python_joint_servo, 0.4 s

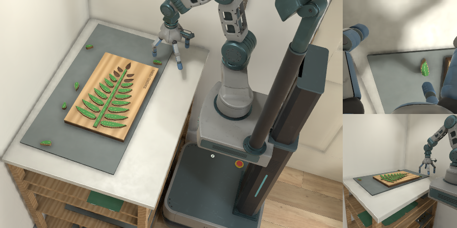R joints 75 -64 15 125 6 42 -52, 397 -251 75, -5 -7 -100, 80 59 -9, 136, tips 0 -77 158, 124 0 138, 0 78 158, -124 0 138. Torso joints 595. Base. Camera 91 1109 1491, 11 -58 -81, -95 -29 8
arm.servo_j([1.310, -1.109, 0.265, 2.174, 0.111, 0.736, -0.906])
arm.gripper.move(0.136)
arm.move_thumb(0.000, -0.077, 0.158)
arm.move_index(0.124, 0.000, 0.138)
arm.move_middle(0.000, 0.078, 0.158)
arm.move_ring(-0.124, 0.000, 0.138)
torso.move(0.595)
base.move(0.000, 0.000, 0.000)

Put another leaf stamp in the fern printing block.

arm.servo_j([1.275, -1.103, 0.251, 2.191, 0.072, 0.724, -0.143])
arm.gripper.move(0.103)
arm.move_thumb(0.000, -0.060, 0.158)
arm.move_middle(0.000, 0.060, 0.158)
arm.move_ring(-0.123, 0.000, 0.138)
